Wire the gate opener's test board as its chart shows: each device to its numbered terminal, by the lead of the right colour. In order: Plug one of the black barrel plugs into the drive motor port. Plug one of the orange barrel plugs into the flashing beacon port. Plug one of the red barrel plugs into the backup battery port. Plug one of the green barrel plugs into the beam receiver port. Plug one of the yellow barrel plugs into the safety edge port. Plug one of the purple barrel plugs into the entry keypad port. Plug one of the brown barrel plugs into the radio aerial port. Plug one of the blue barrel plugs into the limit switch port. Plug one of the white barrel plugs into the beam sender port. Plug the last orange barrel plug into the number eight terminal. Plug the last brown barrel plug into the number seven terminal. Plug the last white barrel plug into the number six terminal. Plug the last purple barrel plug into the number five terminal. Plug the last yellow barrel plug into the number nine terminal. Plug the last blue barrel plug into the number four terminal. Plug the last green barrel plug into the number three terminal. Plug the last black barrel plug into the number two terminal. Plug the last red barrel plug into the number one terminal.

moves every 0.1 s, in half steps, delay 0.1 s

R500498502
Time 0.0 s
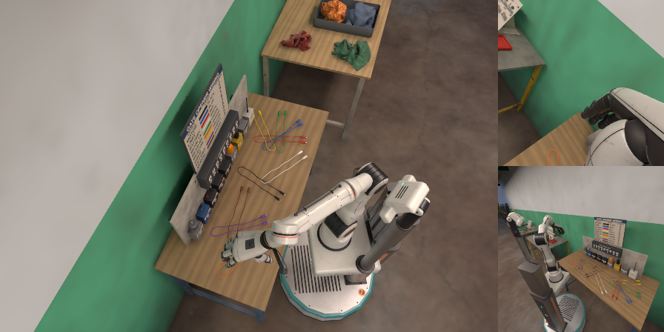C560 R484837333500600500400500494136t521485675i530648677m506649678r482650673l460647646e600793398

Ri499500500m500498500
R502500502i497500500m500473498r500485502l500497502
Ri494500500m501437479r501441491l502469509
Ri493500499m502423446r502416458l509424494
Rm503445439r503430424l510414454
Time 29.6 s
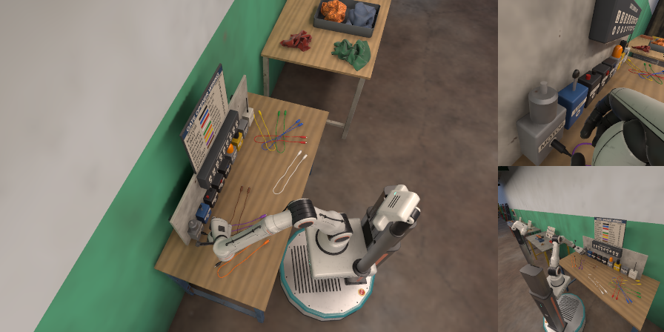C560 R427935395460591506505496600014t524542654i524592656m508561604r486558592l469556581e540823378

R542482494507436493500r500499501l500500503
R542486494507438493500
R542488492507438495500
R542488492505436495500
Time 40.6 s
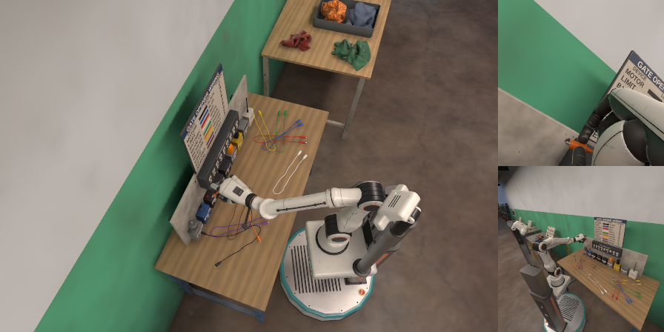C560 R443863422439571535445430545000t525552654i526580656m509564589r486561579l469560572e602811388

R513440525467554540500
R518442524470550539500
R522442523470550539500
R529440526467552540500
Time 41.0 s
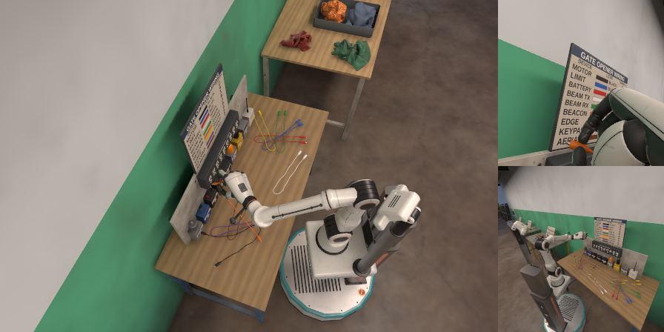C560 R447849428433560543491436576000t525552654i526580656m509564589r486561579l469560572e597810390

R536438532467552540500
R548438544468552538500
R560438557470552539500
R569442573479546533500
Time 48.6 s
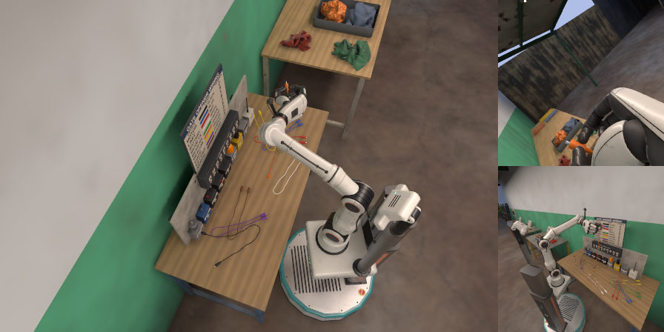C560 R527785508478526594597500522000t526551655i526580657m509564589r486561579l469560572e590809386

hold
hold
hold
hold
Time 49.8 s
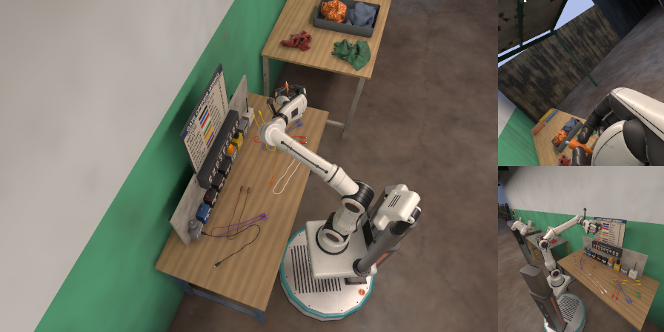C560 R527785508478526594597500522000t526551655i526580657m509564589r486561579l469560572e590809386

hold
hold
hold
R492500511
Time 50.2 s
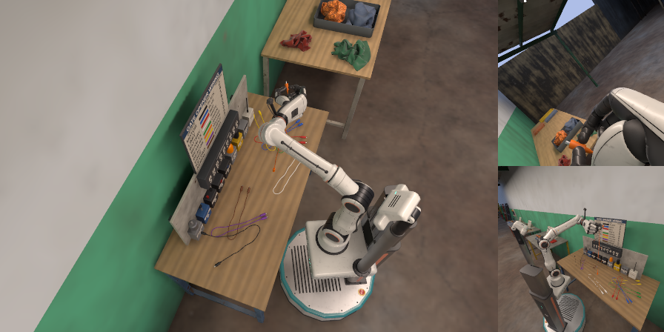C560 R527785508478526594597500522000t526551655i526580657m509564589r486561579l469560572e590809386

R480502527
R460512549505498507500
R445526562508496512500t501506498i501495497
R453546554504496503500t501507497i501493496
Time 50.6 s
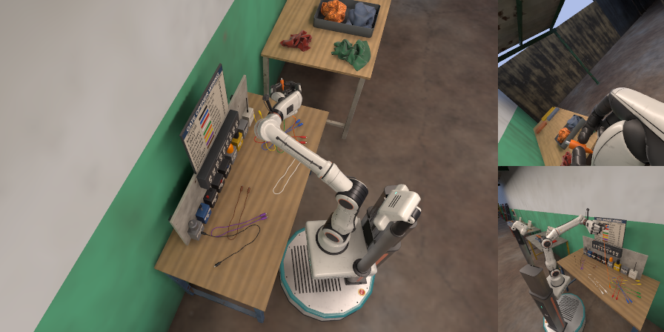C560 R520787516477524594597503523000t526551655i526580656m509564589r486561579l469560572e585809390

R467560534497498495500t501508496
R483550515495500493500t501509496i501491496
R493536507495500493500t501508496i501493496
R500516502t501507497i501494497
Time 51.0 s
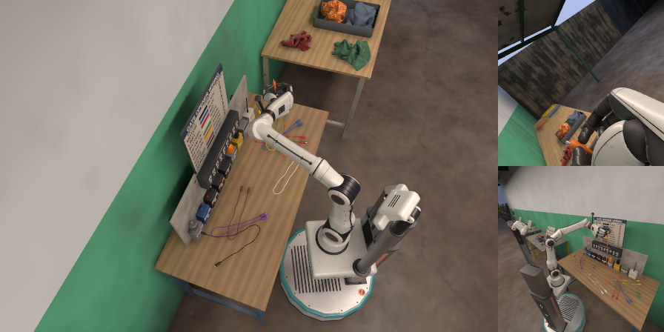C560 R514798523477526594597501524000t526551655i526579656m509564589r486561579l469560572e578810394

Rt501505498i501496498
hold
hold
R496508487498496498500
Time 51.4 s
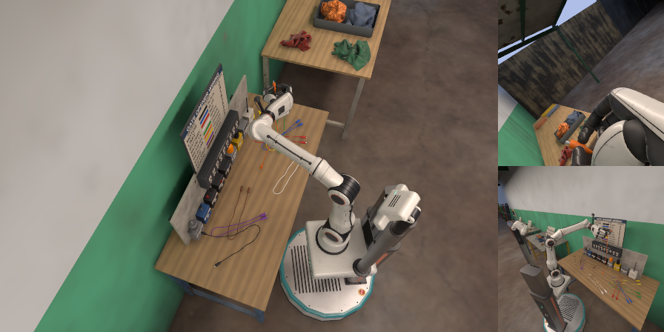C560 R514799523477527594597500524000t526551655i526580656m509564589r486561579l469560572e578810395

R491518472497494495500
R483532452495490493500
R472550435494484489500t501506497i501495497
R461566431495476483500t501505498
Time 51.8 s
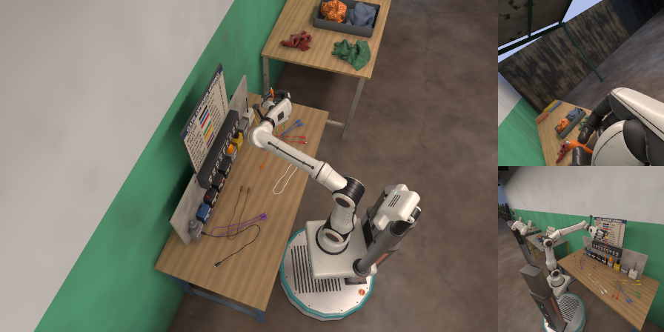C560 R510805515472530591595496530000t526551655i526580656m509564589r486561579l469560572e582809392

R446582432496468479500t501506497i501494497
R431590447498462477500t501508497i501493497
R422590460501458476500t501509496i501492496
R416594459500454478500t501510495i501491495
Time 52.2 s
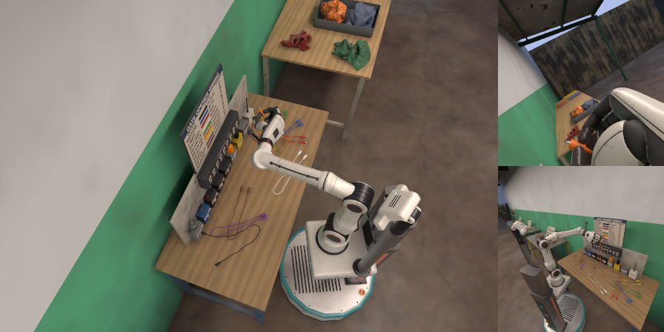C560 R496824502456537582583481552000t526552655i526580656m509564589r486561579l469560572e591809386

R420590453500452480500t502511495i502490495
R428588443499450484500
R435586436496450487500i502489495
R442590431493450486500
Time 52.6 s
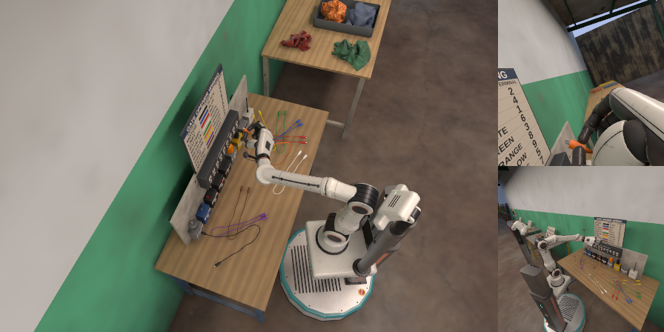C560 R478844490436543564557470577000t526552655i526580657m509564589r486561579l469560572e595810385

R450598435489452485500
R466608467485464485500
R485618503483476482500
R513622529483490482500
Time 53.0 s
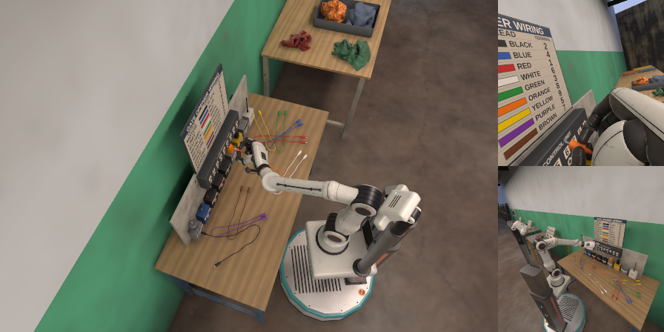C560 R467867479427555539528472592000t526551655i526579657m509564589r486561579l469560572e598810384

R537616538486502481500
R547614538486508481500
R547616538488510479500
R538614542488512479500
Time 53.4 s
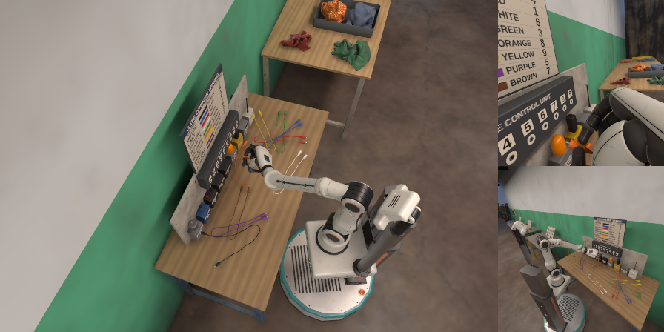C560 R475894486435569533526479594000t526551655i526579657m509564589r486561579l469560572e590809387

R527614548488514479500
R511612557488512479500
R499608565489512484500
R485606566491510486500
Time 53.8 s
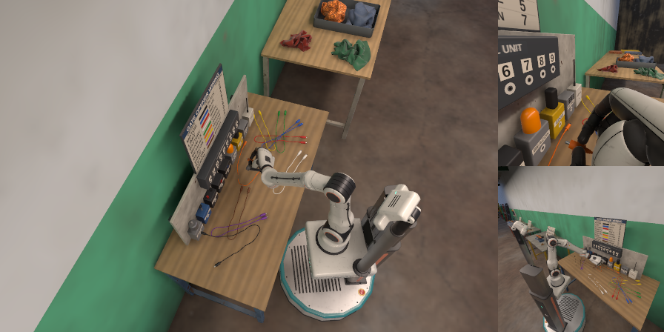C560 R480920497449581530531484594000t526551655i526579657m509564589r486561579l469560572e574810397

R473602562494508489500
R462582549496504491500
R458558534
R465536522500502498500
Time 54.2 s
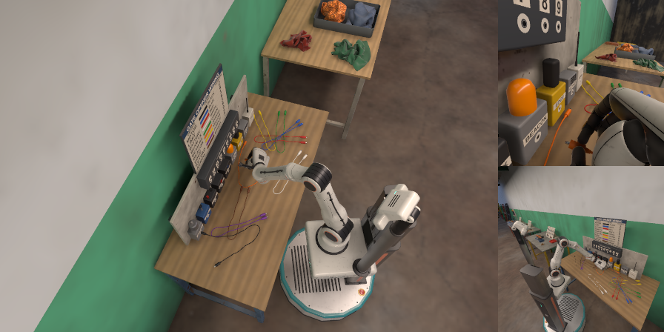C560 R474941510457586527533487593000t526551655i526579657m509564589r486561579l469560572e554819414

R475520513
R487506505502500500500
hold
Rt501510496i502491495
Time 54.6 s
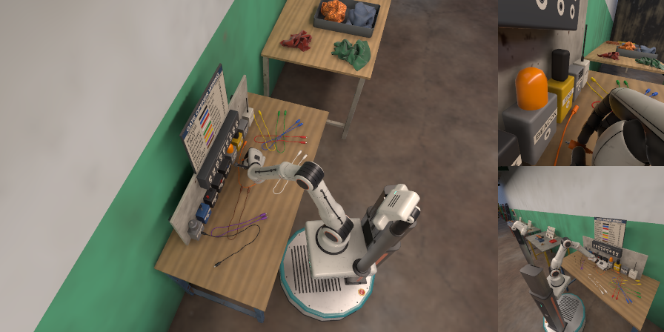C560 R470946512458586527533487593000t526551655i526579657m509564589r486561579l469560572e548824418

Rt500507497i501494497
Rt501505497i501495497
hold
R502496500514500491500
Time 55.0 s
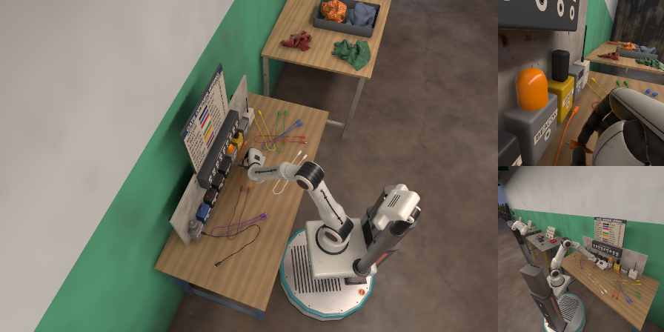C560 R470946512457586528533487593000t526551655i526579657m509564589r486561579l469560572e548824418

R500492498536502475500
R490492498538502475500t500506498
R477496502521502486500t500508497i501494497
R474500509i502493496
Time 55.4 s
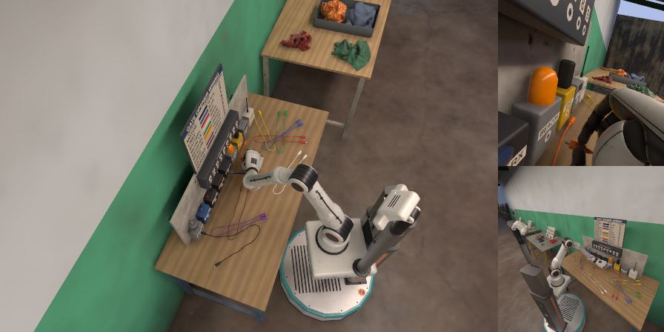C560 R469944514470584545530463588000t526551655i526579657m509564589r486561579l469560572e542827417

R474500509t501507497i501494497
R478498508t501506497i501495497
R483498505t501505498
R487496504
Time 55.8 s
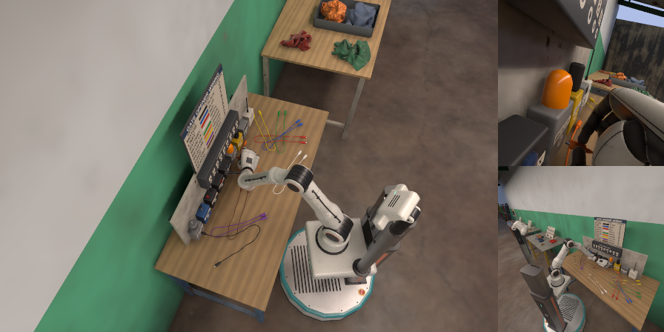C560 R463945516472584546531462587000t526551655i526579657m509564589r486561579l469560572e537830419

R489496502
R491498502i501495498
hold
Rt501507497i501494497
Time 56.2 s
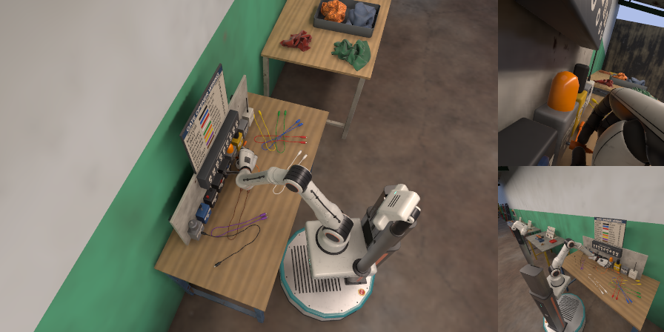C560 R461945516471584546531462587000t526551655i526579657m509564589r486561579l469560572e536831419

Rt501508497i501493497
Rt501509496i501492496
R498496500t502514494i502488493m500500501l501499501
R496496499t502517492i503485491
R494496501t503517492
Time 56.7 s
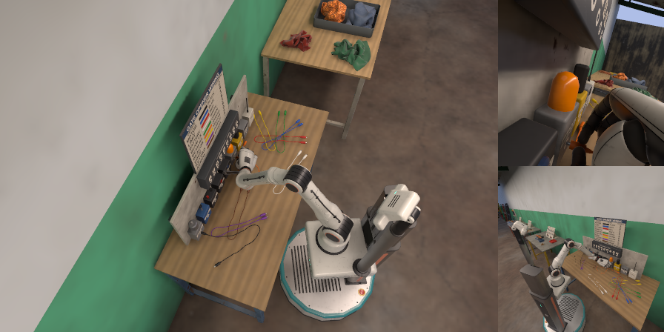C560 R461944516471584546531462587000t526551655i526579657m509564589r486561579l469560572e536831419

R489496504i503484491
R485496505
R483496505m500500499
R483496505
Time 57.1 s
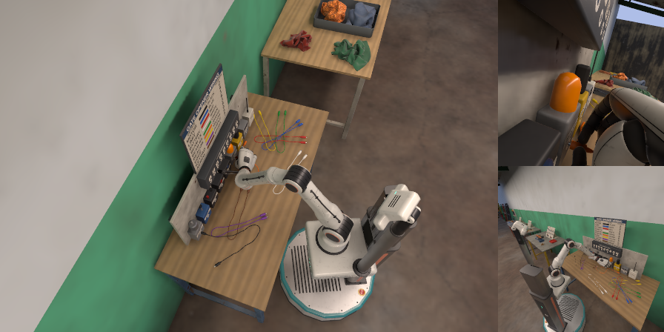C560 R460944517472584546531462587000t525552655i526579657m509564589r486561580l469559573e535832420

R483496505
hold
R487494504
hold
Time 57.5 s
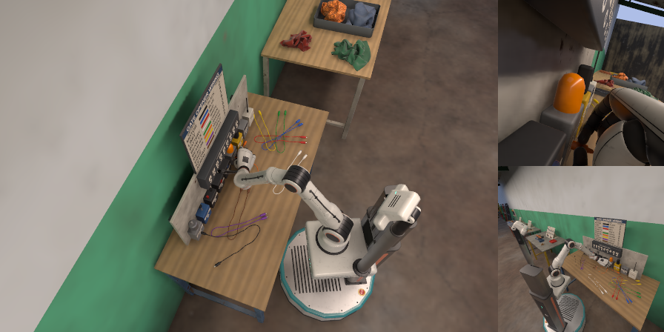C560 R459945517471584546531462587000t524552655i526579657m509564589r486561580l469559573e535833420

R489494502t503517492
R493494503
R498494500
R500494498
R504496499
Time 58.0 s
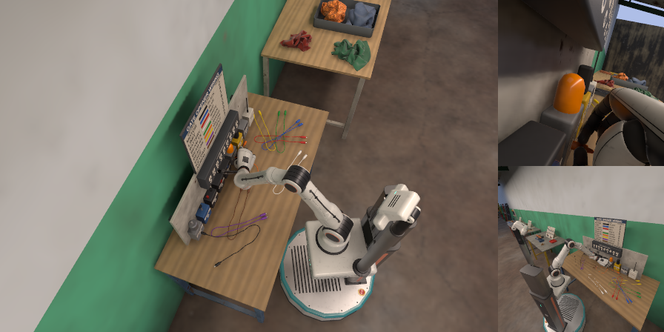C560 R459944517471584546531462587000t523552655i526580657m509564589r486561580l469559573e535833420

R504496499
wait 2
R498496500
R493496503
hold
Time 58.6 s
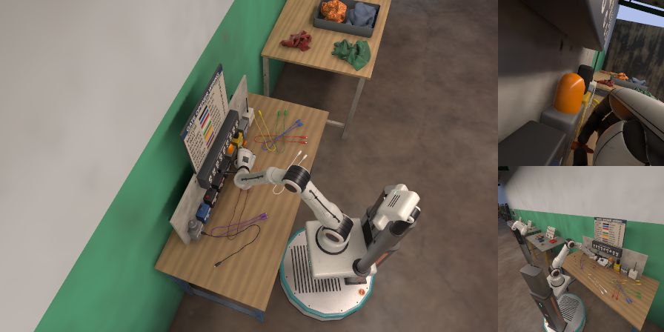C560 R459944517472584546531462587000t524552655i526580657m509564589r486561580l469559573e535833420

R496496501
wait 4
R500496500
R502496498
R507496497
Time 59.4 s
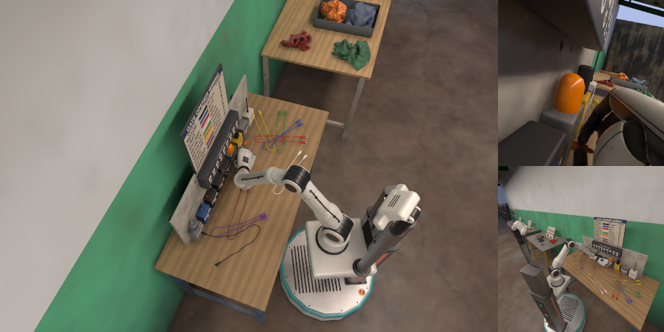C560 R459944517471584546531462587000t524552655i526580657m509564589r486561580l469559573e535833420

R511496496
R513496496
R515496495
R518496493
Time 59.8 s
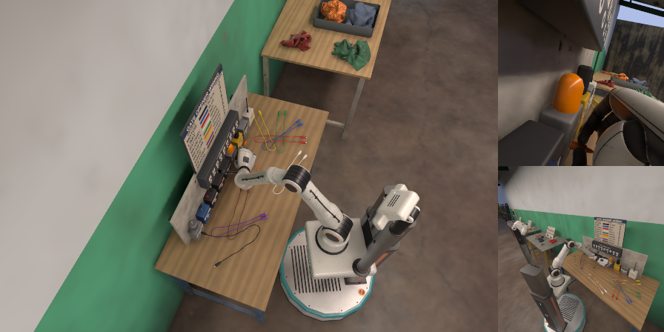C560 R459944517471584546530462588000t525552655i526579657m509564589r486561580l469559573e535832419

R518496493
R518498493
R513498495t502515492i503485491l500500499
R513498495t501510495i502489494r499501499l500501499
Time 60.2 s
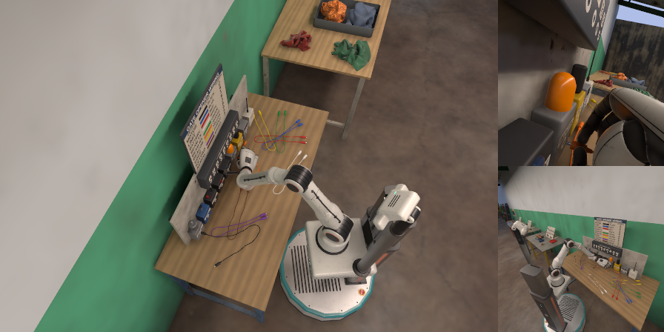C560 R463944516471584546531462587000t524552655i526579657m509564589r486561580l469559573e537831419

R518498493t501507496i502492495
R522498492
R524498491t500508496
R524498491i501492496l501499500
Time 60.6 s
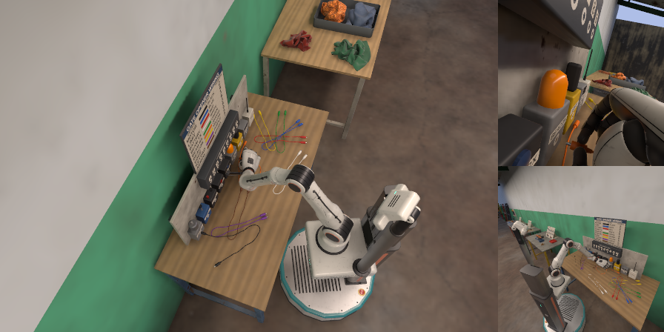C560 R466944515471584546531462587000t524552655i526579657m509564589r485562579l468560572e538829418

R522498492
R515500495
hold
hold
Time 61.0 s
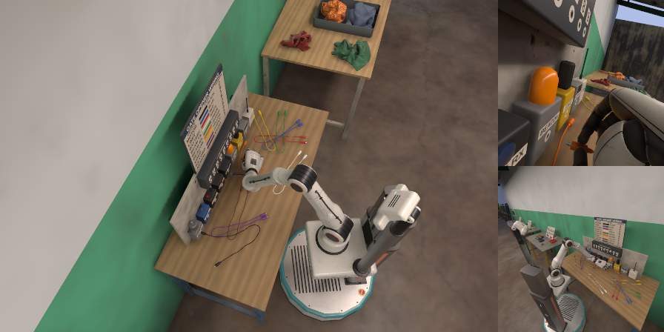C560 R470944513471584546531462587000t524552655i526579657m509564589r485562579l469559572e541827417

hold
R513486498
R523472498502502502500t501507497i501493496
R537452497503504505500t501506497
R548434495503506505500
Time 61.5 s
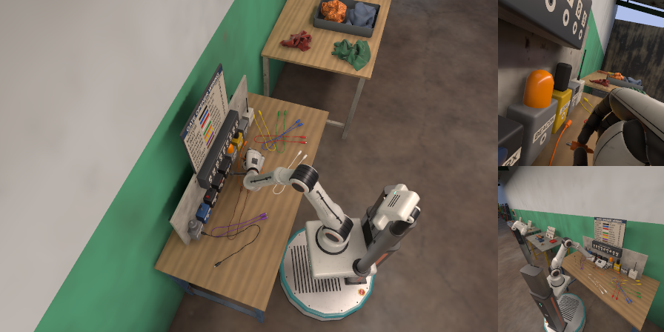C560 R472941513471583547531462587000t524552655i526579657m509564589r485562579l469559572e543825416

R560412494505510505500t501507497
R571400492509516504500t501508497
R573396490510522502500t501509496i502492495
R573394492508528500500t501510496i502490495
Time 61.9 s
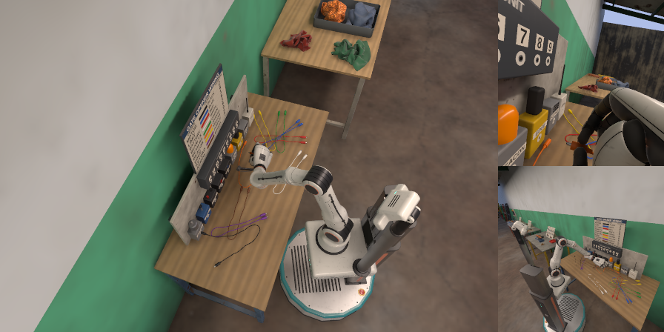C560 R485923512471580553539459583000t524552655i526579657m509564589r485562579l469559572e557817408

R573394492506536501500t501511495i502489494
R571398492504540503500t501512494
R571392492499542506500
R573394492494544509500
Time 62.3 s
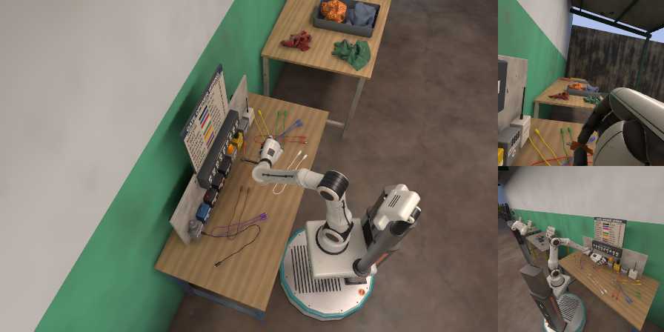C560 R502900511484577562559457568000t524552655i526579657m509564588r485562579l469559572e569811399

R573394494491542513500
R571396494493538517500
R571396494496532520500
R571396494500524520500
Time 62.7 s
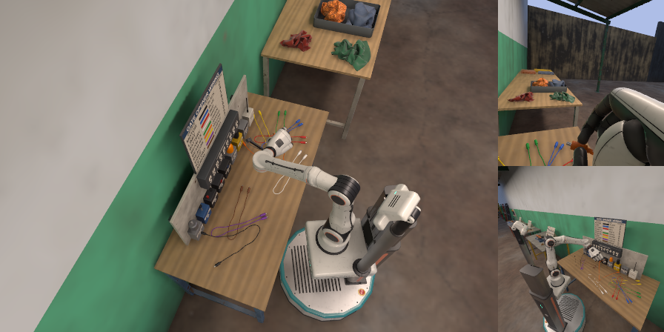C560 R518877509494579561581468549000t524552655i526579657m509564589r485562579l469559572e579810394

R572392496508520522500
R567392499514516521500
R556388507516512520500
R545384517518512520500
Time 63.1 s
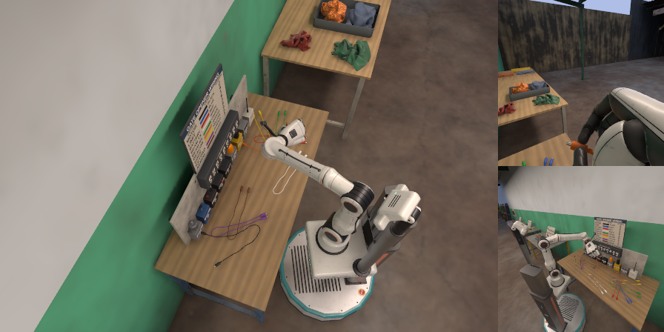C560 R533854508490575566591481536000t524552655i526579657m509564589r485562579l469559572e591809385

R533384529519512518500
R523382539519512518500
R516388542519512518500
R512394541519512516500
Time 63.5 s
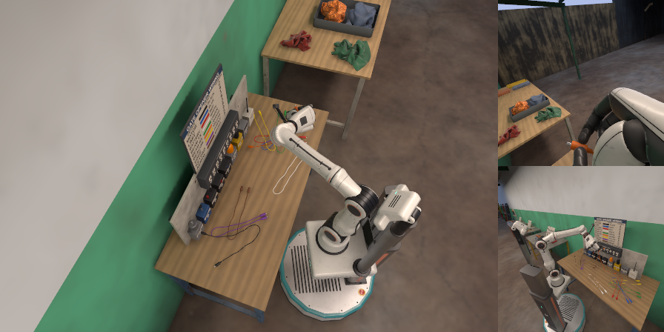C560 R541827515485563576596491526000t524552655i526579657m509564589r485562579l469559572e592810383

R509412535518508512500
R509432528515506509500
R506450520511504508500
R504466513507504505500
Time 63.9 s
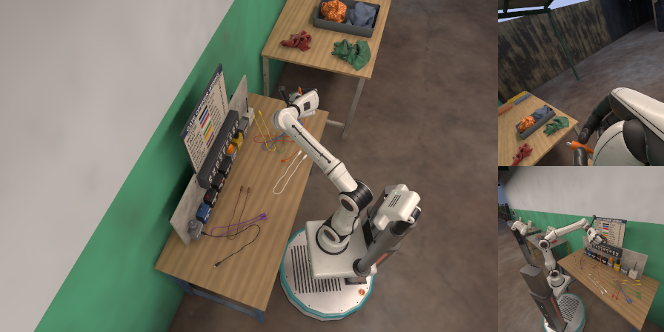C560 R544807523484553583598499519000t524552655i526579657m509564588r485562579l469559572e587809387

R501484504
Rt501510496i502490495
Rt501506497i502493496
R500498498502500500500t500505498i501494497
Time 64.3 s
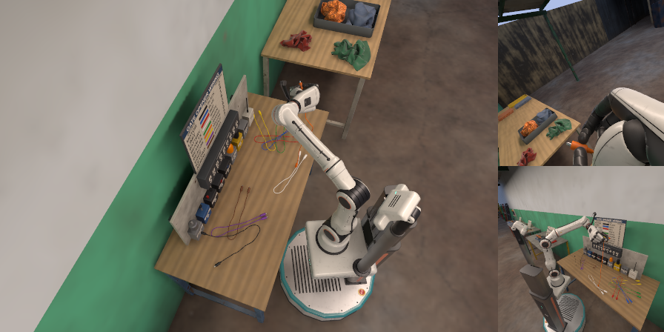C560 R544803525485550585598501517000t524552655i526579657m509564589r485562579l469559572e586809389

hold
hold
R486500497500496500500
R469498494500494500500
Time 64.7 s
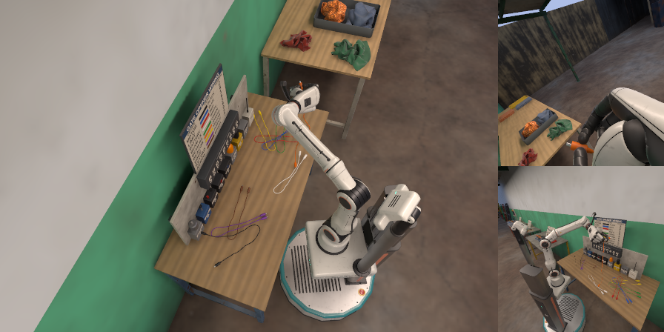C560 R544803525485550585598501517000t523552655i526579657m509564589r485562579l469559572e586809389

R439496488500490500500
R414494483500484500500
R393492476504478501500t501506497
R379492474508476500500t501507497i501493496
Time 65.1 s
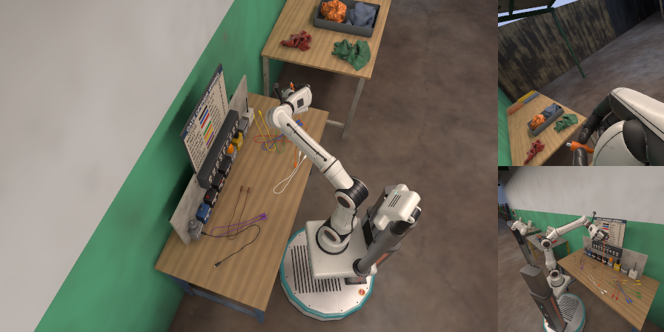C560 R531802523478550584597500525000t523552655i526579657m509564588r485562579l469559572e584809391

R373492470513474498500t502508496i502492495
R372496468515472497500t502510496i502491495
R380508456520470494500t502511495i502490494
R395522444522468490500t502512495i502489494
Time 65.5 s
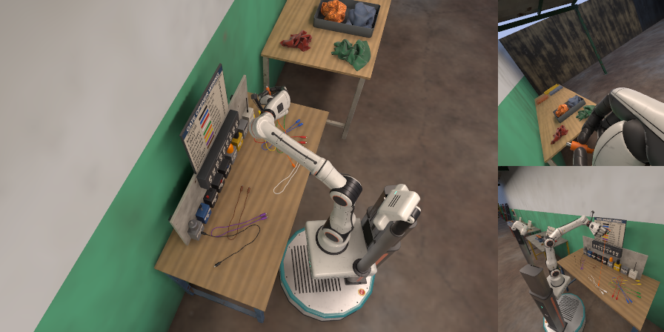C560 R503800517464544582591496542000t524552655i526579657m509564588r485562579l469559572e579810393

R420540433522466490500
R439560427519464487500
R453576421517462485500
R457586418515462487500
